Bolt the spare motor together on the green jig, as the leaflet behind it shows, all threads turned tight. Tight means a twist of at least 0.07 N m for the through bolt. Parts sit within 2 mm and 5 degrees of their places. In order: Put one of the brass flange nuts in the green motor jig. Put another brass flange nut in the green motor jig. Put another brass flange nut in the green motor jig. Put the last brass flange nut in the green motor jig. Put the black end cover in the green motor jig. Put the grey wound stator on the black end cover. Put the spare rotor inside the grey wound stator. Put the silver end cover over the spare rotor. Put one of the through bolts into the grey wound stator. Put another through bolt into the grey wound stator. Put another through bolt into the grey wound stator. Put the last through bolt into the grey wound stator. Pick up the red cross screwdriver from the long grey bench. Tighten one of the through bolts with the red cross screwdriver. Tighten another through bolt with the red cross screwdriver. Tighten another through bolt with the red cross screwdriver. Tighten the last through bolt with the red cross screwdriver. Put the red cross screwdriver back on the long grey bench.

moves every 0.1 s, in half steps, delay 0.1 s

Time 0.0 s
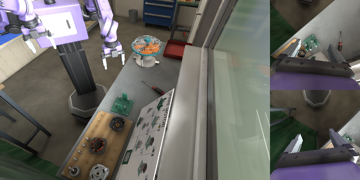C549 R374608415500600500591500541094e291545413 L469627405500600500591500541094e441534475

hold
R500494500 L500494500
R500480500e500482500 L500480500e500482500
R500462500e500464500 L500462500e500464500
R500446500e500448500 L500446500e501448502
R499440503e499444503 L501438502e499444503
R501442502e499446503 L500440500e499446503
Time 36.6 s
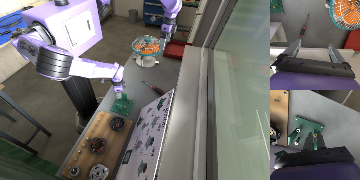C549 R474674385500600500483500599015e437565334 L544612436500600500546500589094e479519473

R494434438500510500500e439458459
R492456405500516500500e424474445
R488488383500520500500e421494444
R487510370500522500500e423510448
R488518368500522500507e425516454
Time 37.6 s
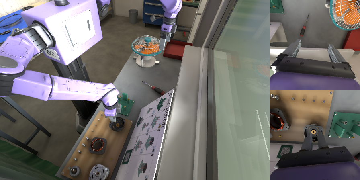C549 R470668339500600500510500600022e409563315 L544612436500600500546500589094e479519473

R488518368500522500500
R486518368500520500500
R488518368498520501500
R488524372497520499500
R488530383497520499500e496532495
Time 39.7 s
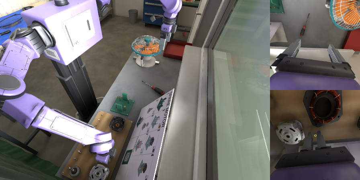C549 R468683295500600500524500597018e404576312 L544612436500600500546500589094e479519473

R500516500499496498500
R500508500499498498500
hold
hold
hold
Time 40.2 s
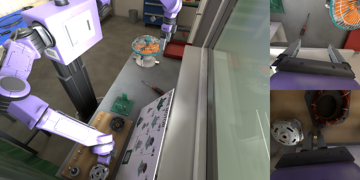C549 R468686295500600500519500598018e405578313 L544612436500600500546500589094e479519473

R500498500500500500482
hold
R498500501
hold
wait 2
R501480502
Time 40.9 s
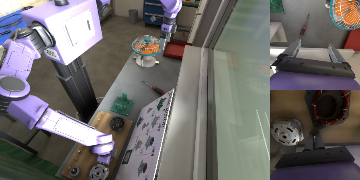C549 R468686295500600500519500598009e405578313 L544612436500600500546500589094e479519473

R500460511
R500446540500504500500e479466495
R500446575501508502500e475464497
R501454604501512502500
R502464619501514502500
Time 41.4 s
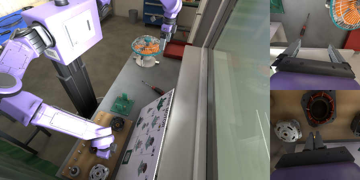C549 R468678301500600500521500598009e402573312 L544612436500600500546500589094e479519473

R502472623500514500500
R503474625502514499500
R503474625502512499500e524466512
R501474626503514501500e531470514
R500472624501512502500e539474517
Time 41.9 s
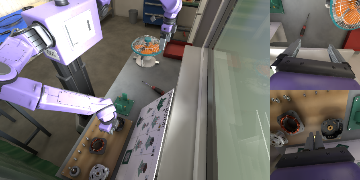C549 R469671327501600499531500595009e404564314 L544612436500600500546500589094e479519473

R500472624501514502500
R502474623500514500500
R503476625502514499500
R503484625502514499500e564474540
R502496619502512499500e570490544
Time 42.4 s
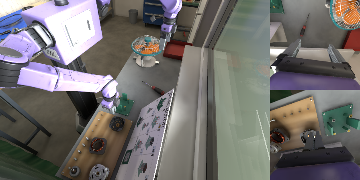C549 R469666354500600499541501591009e415557319 L544612436500600500546500589094e479518473

R500526590503510501500
R500548556
R500554523
R501544508
R500524500499500498500
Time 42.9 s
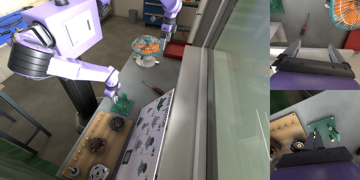C549 R469671372499600500547500588009e428558327 L544612436500600500546500589094e479519473

hold
R500502500
hold
hold
hold
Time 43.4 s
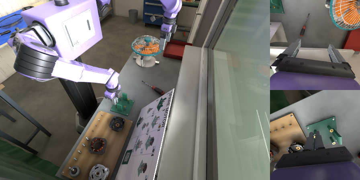C549 R469674372500600500547500588009e429560328 L544612436500600500546500589094e479519473

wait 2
R500502500
R500506500
R500508500
R500508500
R500506500
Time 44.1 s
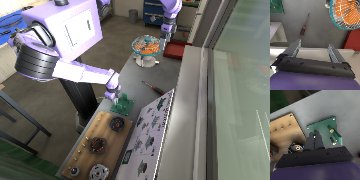C549 R469675372500600500547500588009e430560328 L544612436500600500546500589094e479519473

R500504500
hold
hold
hold
hold
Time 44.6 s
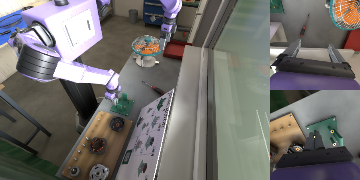C549 R469676372500600500547500588009e430561328 L544612436500600500546500589094e479519473

R500500500
R500500500500500500510
R500500500500500500506
hold
hold
hold
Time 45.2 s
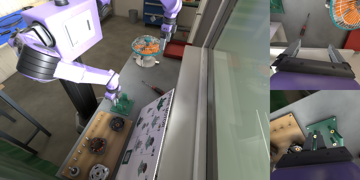C549 R469676372500600500547500588015e430561328 L544612436500600500546500589094e479519473

hold
R500496500e497502497
R500476500e486490492
R499454498500498500500e478476491
R501440491500486500500e470468490
R502442482500474500500e464472484
R503460475500462500500e465488481
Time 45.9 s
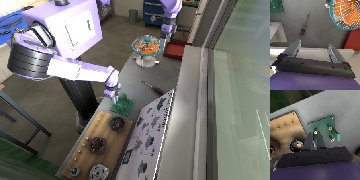C549 R469668371500600500543500590015e427558327 L544612436500600500546500589094e479519473

R506482470500456500540
R507498467500454500540
R507502467500452500540
R505502468500452500540
R503502469500452500535e478516483
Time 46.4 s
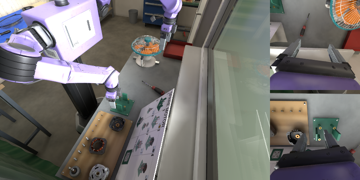C549 R470665365500600500511500599073e420557323 L544612436500600500546500589094e479519473

R503502469500454500500e478518483
R505502468498454501500e484518487
R505502468498454501500e485516489
R506502470500452500500
R505502468500452500500
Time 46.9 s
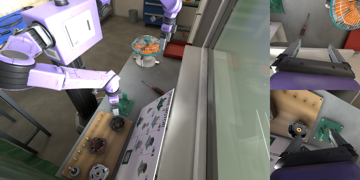C549 R471665358500600500475500597094e416561319 L544612436500600500546500589094e479519473

R506502470500454500500
R505502468500454500500
R505502468500454500500
R505502468500452500500e483516489
R506502470500452500500e483518489
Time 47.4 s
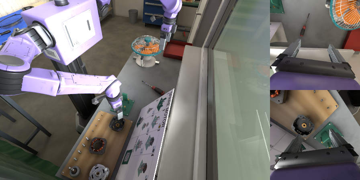C549 R473666351500600500443500582094e413563317 L544612436500600500546500589094e479519473

R506502470499452498500
R505502468499454498500
R505502468500454500500
R505502468500454500500
R506506470500454500500
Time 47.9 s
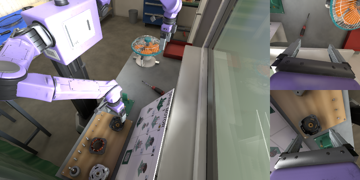C549 R474666344500600500417500557094e409566315 L544612436500600500546500589094e479518473

R506514470500456500500e492518495
R503528480500468500500e501524497
R501538487500480500500e506524500
R500532496e509518501
hold
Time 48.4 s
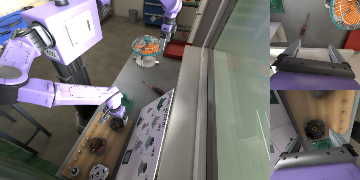C549 R475671339500600501406499533094e409570314 L544612436500600500546500589094e479519473

hold
hold
hold
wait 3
Re492510497
Re485526493
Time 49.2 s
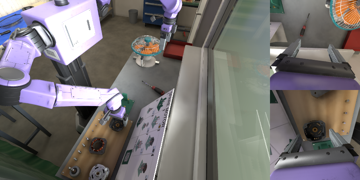C549 R475673339500600500406500533094e409571314 L544612436500600500546500589094e479519473

Re479542491
Re475548490 Le498498501
Re474550493
hold
Re489522498
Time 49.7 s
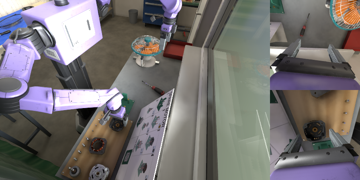C549 R475673339500600501406500533094e405579313 L544612436500600500546500589094e479519473

hold
hold
hold
R500518500
R498536501
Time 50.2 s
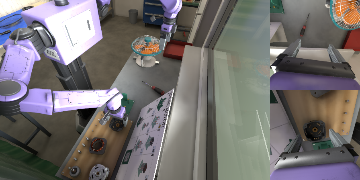C549 R475673339500600500406500533094e404582312 L544612436500600500546500589094e479519473

R498544501
R500538500
R500524500
hold
hold
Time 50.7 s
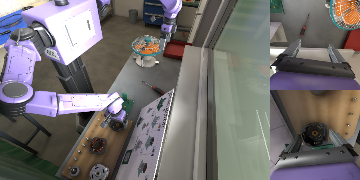C549 R475680339500600501406499533094e406585313 L544612436500600500546500589094e479519473

hold
R500498500499500498460
R500498500499500498460
R500500500500500500460
R500500500500500500490
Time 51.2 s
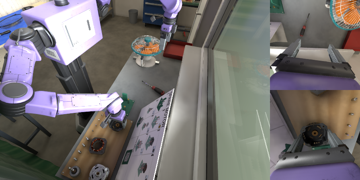C549 R475680339500600500406500533079e406585313 L544612436500600500546500589094e479519473

R500500500500500500490
R500500500500500500490
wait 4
R500478500
R501454502e485488495
R502422516
R503406537
R511412569
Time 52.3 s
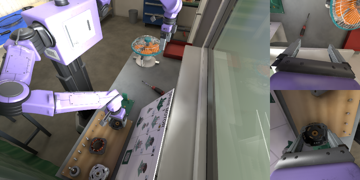C549 R475674340500600500406500533079e404583312 L544612436500600500546500589094e479519473

R515432597
R517454618e561478520
R520466625e573486528
R519480623e577492533
R515496614500500500500e576496537
